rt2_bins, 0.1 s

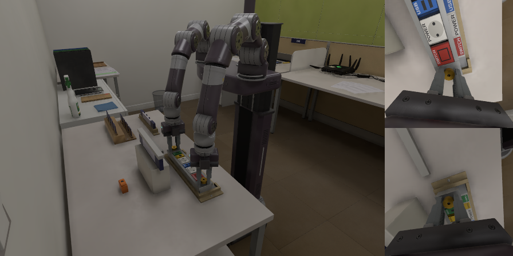R 427 135 60, 1 1 -100, -99 15 -1, 24. L 427 396 60, 1 0 -100, -88 47 -1, 23. Base. Camera 774 973 606, -42 -79 -45, -88 47 -2

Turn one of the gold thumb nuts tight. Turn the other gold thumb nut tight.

0 128 128 128 128 128 85 255 128 128 128 128 128 85 255 128 128 128
